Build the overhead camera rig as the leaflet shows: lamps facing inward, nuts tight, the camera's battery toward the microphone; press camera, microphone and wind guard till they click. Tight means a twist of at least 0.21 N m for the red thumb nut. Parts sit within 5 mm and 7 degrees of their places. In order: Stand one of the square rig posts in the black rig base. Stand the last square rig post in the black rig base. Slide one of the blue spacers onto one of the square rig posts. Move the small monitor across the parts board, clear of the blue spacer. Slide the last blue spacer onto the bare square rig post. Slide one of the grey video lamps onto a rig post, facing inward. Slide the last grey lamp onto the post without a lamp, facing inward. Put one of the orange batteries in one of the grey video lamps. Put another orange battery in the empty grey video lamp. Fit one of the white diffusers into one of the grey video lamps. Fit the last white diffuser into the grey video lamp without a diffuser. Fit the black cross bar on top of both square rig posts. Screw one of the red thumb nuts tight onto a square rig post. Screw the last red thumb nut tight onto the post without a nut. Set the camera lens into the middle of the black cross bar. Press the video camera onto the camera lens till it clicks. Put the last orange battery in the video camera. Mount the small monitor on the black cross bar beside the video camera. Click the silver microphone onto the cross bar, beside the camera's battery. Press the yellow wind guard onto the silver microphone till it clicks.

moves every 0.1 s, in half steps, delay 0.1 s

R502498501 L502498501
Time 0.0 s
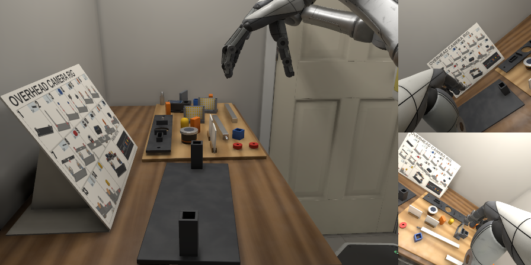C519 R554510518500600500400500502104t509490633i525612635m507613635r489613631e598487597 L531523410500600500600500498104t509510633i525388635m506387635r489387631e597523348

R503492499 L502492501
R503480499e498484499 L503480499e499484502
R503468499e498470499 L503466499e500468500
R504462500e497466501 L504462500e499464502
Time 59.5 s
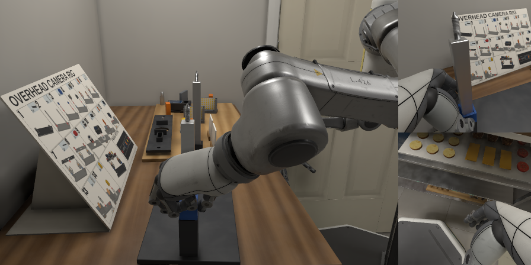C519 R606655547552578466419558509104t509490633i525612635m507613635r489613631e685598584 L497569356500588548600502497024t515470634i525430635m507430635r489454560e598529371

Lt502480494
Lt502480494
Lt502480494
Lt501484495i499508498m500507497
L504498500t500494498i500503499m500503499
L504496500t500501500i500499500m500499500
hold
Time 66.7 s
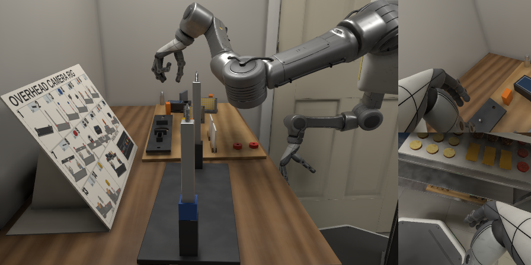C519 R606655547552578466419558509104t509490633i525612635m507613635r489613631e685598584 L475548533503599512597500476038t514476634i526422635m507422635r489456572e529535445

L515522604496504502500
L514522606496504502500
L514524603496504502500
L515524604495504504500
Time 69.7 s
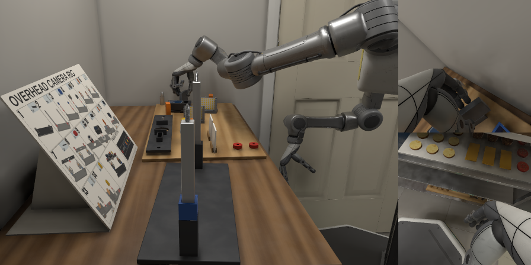C519 R606655548552578466419558509104t509490633i525612635m507613635r489613631e685598584 L481576599500600500595500468025t515471634i526429635m507429635r489456572e537536507

Lt500497500i500504500m500504500
Lt500497500i500504500m500504500
Lt500497500i500504500m500504500
Lt501497500i500505500m500504500
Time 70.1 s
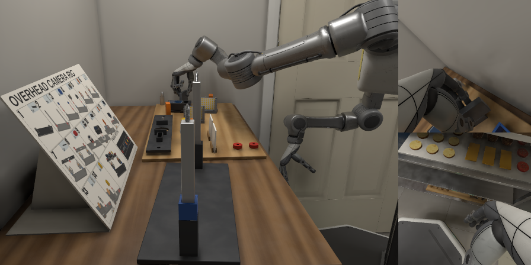C519 R606655548552578466419558509104t509490633i525612635m507613635r489613631e685598584 L481576599500600500595500468018t516468634i526434635m507434635r489456572e537536507

Lt501497500i500505500m500504500
Lt501497500i500505500m500504500
Lt501497500i500505500m500504500
Lt500501500i500500499m500505500
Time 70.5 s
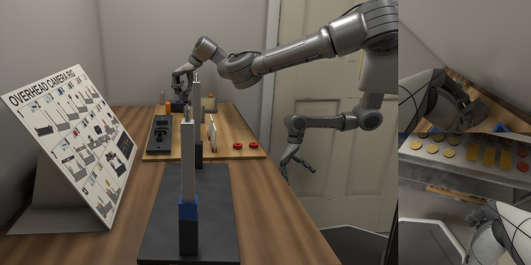C519 R606655548552578466419558509104t509490633i525612635m507613635r489613631e685598584 L481576599500600500595500468010t516465634i526439636m507438635r489456572e537536507

Lt500498500i500502500m500501500
Lt501492498i499503499m500501499r500500498
Lt501486496i499506498m500503497r500500497
L503496499t501486496i498507497m500505497r500500497
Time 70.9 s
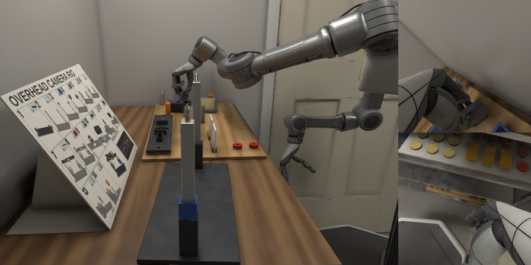C519 R606655548552578466419558509104t509490633i525612635m507613635r489613631e685598584 L481576599500600500595500468008t516464634i526440636m507439635r489456570e537536507

L503484499t501487496m499506497r500500497
L504468498t501488497i498507498r500500497e493480500
L503452495t501488497r500500497
L509438489501496498500t501488497r500499497
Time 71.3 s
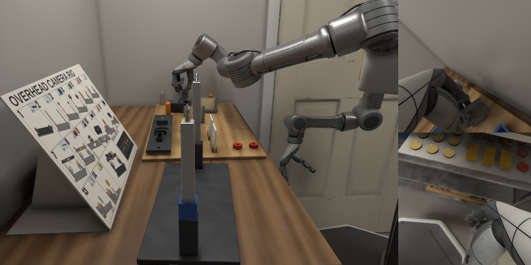C519 R606655548552578466419558509104t509490633i525612635m507613635r489613631e685598584 L482571599500600500595500468008t516464634i525440636m506440635r489456567e535533507

L527436470501488498500t501488496i499508497r500499497
L545438447500480500500t501488496r500499497
L557448431498472499500t501488496r500499497
L562460425498470499500t501487496m500505498e492516470
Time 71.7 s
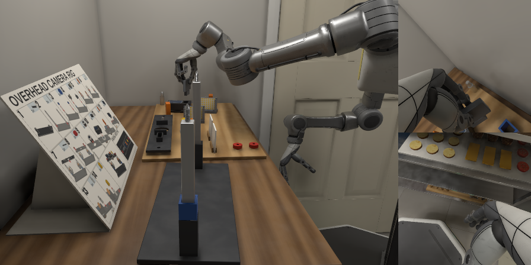C519 R606655548552578466419558509104t509490633i525612635m507613635r489613631e685598584 L490557589500600501598501482007t516464634i526440636m506440635r489455562e533534500

L567472426497470498500t501487496r500499498e496520472
L567480426497468498500t501487496e492510470
L567492426497468498500t500487496r500499499e462444443
L566506423497468498500t500487496e444388425
